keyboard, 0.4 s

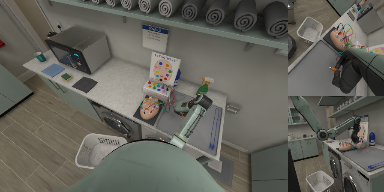R 286 779 415, 33 94 2, -80 27 54, 0, tips 19 45 126, 24 68 131, 8 54 75, -14 52 67. Base. Camera 912, 0 80 61, 100 0 0

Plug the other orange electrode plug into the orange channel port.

> a50 r26 w76 i5 e2 l4
